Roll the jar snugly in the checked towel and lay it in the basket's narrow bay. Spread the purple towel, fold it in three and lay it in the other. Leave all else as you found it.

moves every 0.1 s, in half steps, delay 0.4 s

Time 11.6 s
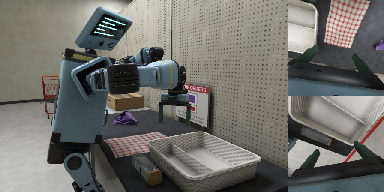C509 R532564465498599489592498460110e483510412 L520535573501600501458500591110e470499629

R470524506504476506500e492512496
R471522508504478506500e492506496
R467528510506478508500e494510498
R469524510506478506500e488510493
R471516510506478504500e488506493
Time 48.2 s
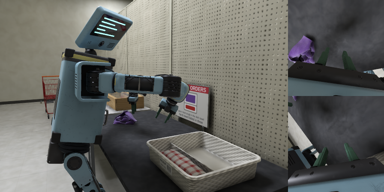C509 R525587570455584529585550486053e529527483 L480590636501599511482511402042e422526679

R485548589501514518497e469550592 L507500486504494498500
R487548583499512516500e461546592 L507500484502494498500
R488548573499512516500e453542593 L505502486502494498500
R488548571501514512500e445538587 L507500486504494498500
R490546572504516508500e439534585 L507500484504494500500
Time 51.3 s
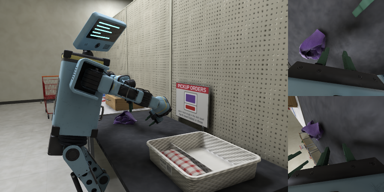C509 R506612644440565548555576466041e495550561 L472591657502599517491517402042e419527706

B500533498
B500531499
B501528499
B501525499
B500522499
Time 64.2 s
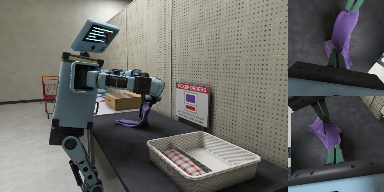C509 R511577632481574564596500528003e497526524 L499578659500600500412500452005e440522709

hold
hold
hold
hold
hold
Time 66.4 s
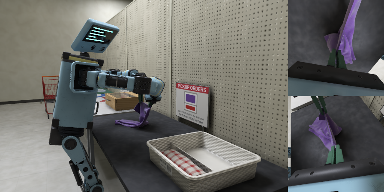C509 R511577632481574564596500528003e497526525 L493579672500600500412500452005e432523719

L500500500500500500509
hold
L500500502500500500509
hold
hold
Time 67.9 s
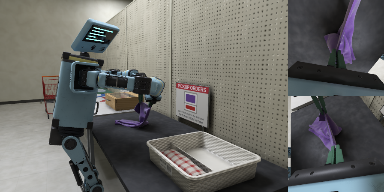C509 R511577632481574564596500528003e497526525 L493579672500600499412500452004e432523720

hold
L491502522
L482506543
L475508555
L475508557
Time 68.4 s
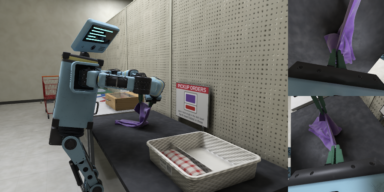C509 R511577632481574564596500528003e497526525 L493579672500600499412500452004e432523720

L475508557
L475508551
L482506533e479492519
L493502514e494492506
hold
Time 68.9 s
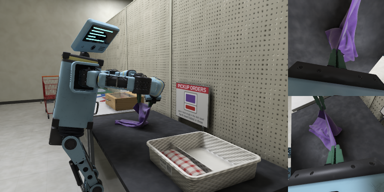C509 R511577633481574565596500528003e497527525 L488580683500600499412500453004e423523728

hold
hold
hold
hold
hold
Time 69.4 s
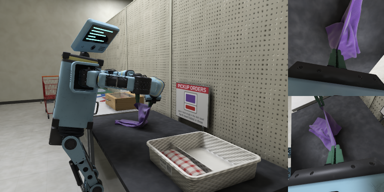C509 R511577633481574565596500528003e497527525 L485581688500600499412500453004e421523730

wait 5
R526478501494506498500 L521476511494494492490
R546456507490510497500 L545452515485488485500
R553448511488510497500 L553442519479486483500
R553452511488512497500 L553444517477486483500
R553450511488514497500 L555442515477486483500
R553448511490514497500 L555440515477486483500
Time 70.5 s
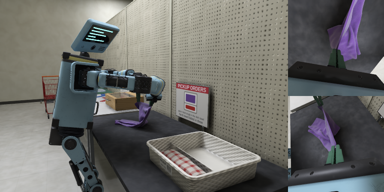C509 R516572634483576563597501525003e498524527 L490575689506600493414502449003e420522731

R555446511490512497500e506458538 L557438515477484483500
R555446511488512495500 L557438515477484483500
R555442511488514495500 L555434515475486483500
R555440511492516496500 L557432513475486485500
R561434512504520496500 L561428516479482483500
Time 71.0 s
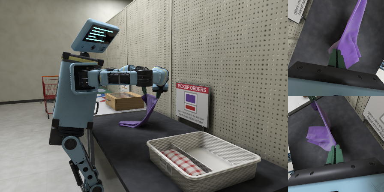C509 R529558638490581558599502514003e500515537 L505560692524593473422502438003e420520731

R569428514516524497500 L567424518485478481500
R571422512522524497500e497478514 L569420518487476479500
R572418510522524495500e497476514 L569416516485474479500
R562416508524524497500e498480508 L557416515483474481500
R550418507524524497500 L545416513483476481500
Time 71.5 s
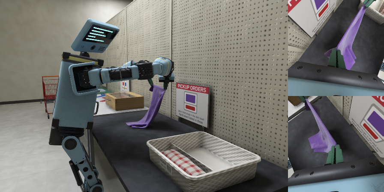C509 R545541642501581559600500499003e501507546 L521541696543581460432501427003e424517728

R538410502518520497500 L533408510487482483500
R528406500512516497500 L524406509493486488500
R522406499510514497500 L516406507495486490500
R518412499510512497500e489460509 L514410507495486490500
R514428497510512497500 L512424507495486490500
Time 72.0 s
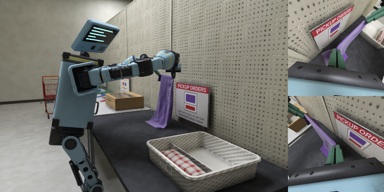C509 R559518645515566573598500479003e500502549 L536518698563567461447500415003e429510723

R508452494508512496500 L506448506495488490500
R496486492504506498500 L492482502498494494500
R483516487498500500500 L478516497500500500500
R467542478496496502500 L463542490500504504500
R453558473496496502500 L449556485502506504500
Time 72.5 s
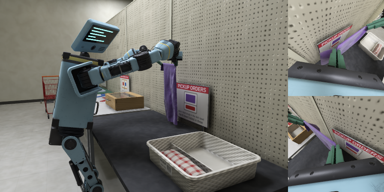C509 R562498645524558577595500470003e498493551 L539498699573559465456500410003e430501719

R448566471494494502500 L443562483502506504500e451530547
R446566469494494502500 L441562481502504504500e451528543
R446564471492494502500 L441562481504506506500
R448566471490492501500e493514454 L443564483504508508500
R450558471490492501500e490508457 L445556483504508508500
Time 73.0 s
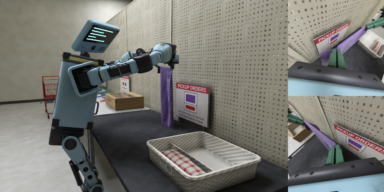C509 R552509641521560577596500473003e499498538 L529509694570560463453500412003e422508729

R446560469488492503500e490510459 L441558481505508510500
R444564469488492503500 L439562481505508510500
R442562469490492501500 L439560481506508508500
R442562471490490501500 L439560479506508508500
R440566469490490503500 L437564478506510508500
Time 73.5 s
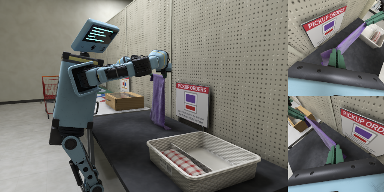C509 R537525634515566573598499481003e497503525 L514525688563566460446501416003e412515737

R438568468490490503500e488514467 L435566478504510508500
R438568466488490501500e488510469 L433566476506510508500
R436570466482488499500e491510477 L431570476511512513500
R432578464476486499500e495508486 L429576476515514515500
R428580464474486499500 L425578474517514517500
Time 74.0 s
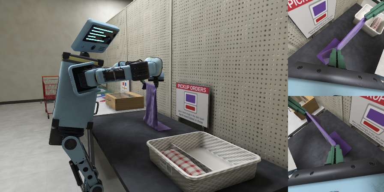C509 R520543627507572569599500489003e494508516 L497543681555573458439500421003e403521742

R426582464474484499500 L423582472517514517500
R424584462474484499500 L421584471517516517500
R424584462476484501500 L421584471517516517500e502514498
R424582462476482501500e507512514 L422580470517516517500
R424582464474482501500 L422578470517518517500
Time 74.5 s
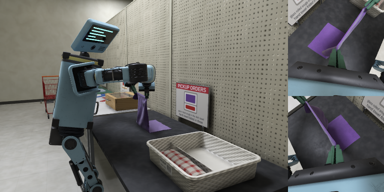C509 R502563619501584555600498502003e493510513 L478563673540584463430502429003e398525743

R424578464476484497500 L421578471517516515500
R424576464476486495500 L423578472519514513500
R426574464476486495500 L426574470519514511500
R426576464478484495500 L426574470519514511500
R426574464478484495500e515536553 L423572472519514513500e532538474
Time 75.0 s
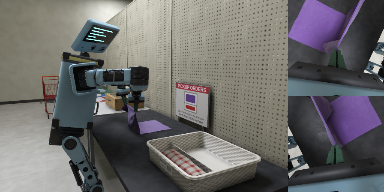C509 R481585610495593536598499517003e495516517 L458585664522593471420501440003e400531742

R428568464478486495500e515536561 L425568472519514513500e534538470
R432562464476486495500 L429562474519514511500e534542466
R434556466478486495500 L429556474517514511500e532544464
R434550466484490497500 L431550474514510509500
R438546468488494497500 L435546476510506507500
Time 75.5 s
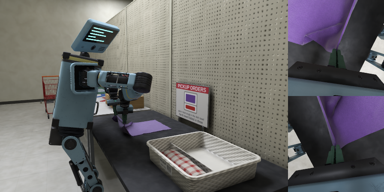C509 R462605602496598517595499530003e499525529 L438605656509599486413501451003e408542735

R442540469490496497500 L439540479508504504500
R444538471492496498500 L441538479508504504500
R447534473492496498500 L445534481508504504500
R453528475492496498500 L451528483
R473518482 L470516492504502502500
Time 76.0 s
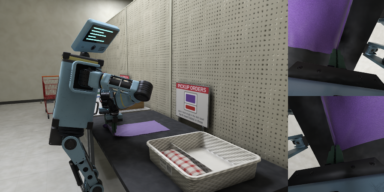C509 R445618594498600505593500537003e498539541 L421618648502600496409500458003e412554726

R491508489 L488506499
L496502502
hold
R498502494496500500540 L496500504502500500540
R500502494496500500540 L496500504502500500540
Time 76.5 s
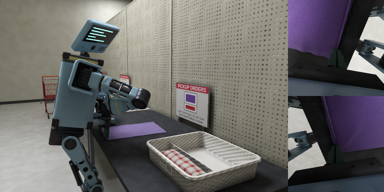C509 R435624591500600502592499539003e495549546 L412624644500600499408500460003e412562721

R500504494498500500540 L496500504502502502540
R500502498498500500540 L500500500500502502528
R498502498498500500540 L502500498500500500500
hold
hold
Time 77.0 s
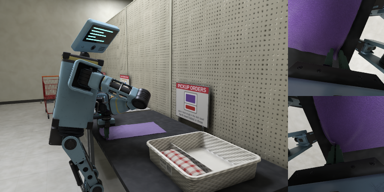C509 R435624590500600501592500539005e495549546 L412624645500600500408500460032e412562721

hold
hold
hold
R500494500 L498496500
R498470500490500503500 L496472500502500504500
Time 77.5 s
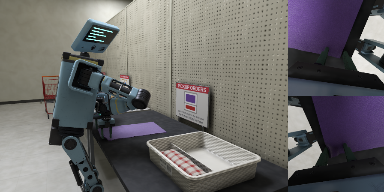C509 R435625590500600500592500539045e495549547 L412624645500600500408500460046e412562721

R496450500482500507500e514462535 L496450498504500506500e529480492
R498464500486498505500 L498464498
L500488500502500502500
hold
R500500500
R496504502502502500500 L498504498500502500500
R472524506510508497500 L490526491498508496500
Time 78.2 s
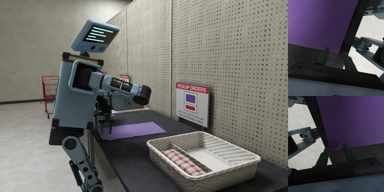C509 R435617590497599491592507539045e497544552 L411617644497600501408498460046e416559720

R449546511518512493500 L485548485496512494500
R459550508514508495500 L489550489496508496500
R486540503504504496489 L496540496498502498488
R504524502 L504522502
R508510502500500502485 L510508505500500500479
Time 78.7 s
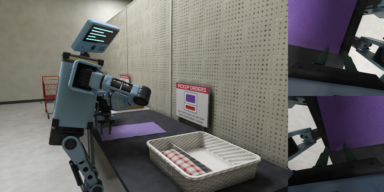C509 R431621591498600496593503536045e494552553 L410621643499600501407499464046e415562719

R510510503 L508508504
R508510500500500502490 L506508504500500502490
R512510503500500500490 L510508505
R512510503498500502493 L510508505500500502494
R514510503498500502494 L514508507500500502494
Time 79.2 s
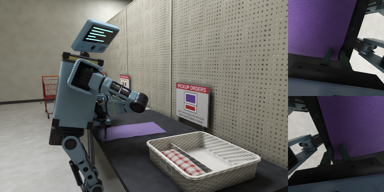C509 R428627592501600500594499533023e492555553 L410627642501600500406501466023e413563719

R512510503 L512508507
R512510503
R512506503 L510504505
R520488507498502504500 L520484509500500504500
R527468512496500508500e519454491 L525466513497500510500
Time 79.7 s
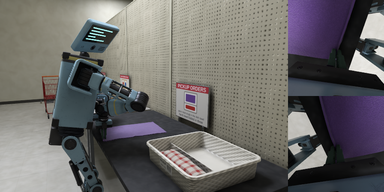C509 R430627593500600500594500534005e493554552 L412627643500600500406500467005e414562720

R520472507498500508500e514460495 L518470509
R506488502e506482496
L498500500
hold
hold
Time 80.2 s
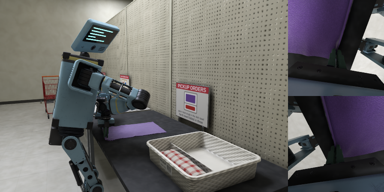C509 R435622595496600499594504534004e496547550 L417622645496600499406496466005e415557722

R529472512496500506500 L529470512498500508500
R559442523493500514500 L559440523495500514500
R571430528495500516500 L571430528493500516500
R569434526493500516500 L569434526493500518500e513436521
R567446526493500516500 L567446526495500516500
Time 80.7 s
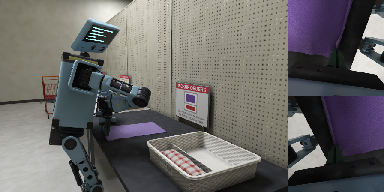C509 R435621595494600498594506533004e498543549 L417621646494600498406494467005e416555723

R568464530493500516500 L569462526495500516500
R570488530493500518495 L571486526493500518500
R574504530493500520500 L577504528491500520500
R576518530493500520500 L576520530493500520500
R574526530493500518500 L575526528493500520500
